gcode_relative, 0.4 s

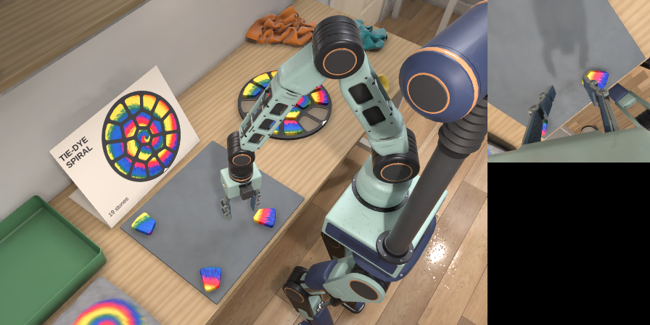R 330 218 79, 0 0 -100, -50 -86 0, 68. Base. Camera -95 760 1224, 36 -47 -80, -79 -61 0

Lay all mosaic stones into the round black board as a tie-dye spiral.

G91 G1 X-17.0 Y92.7 Z-0.7 A-0.1 B-0.1 C-1.4 S67.7
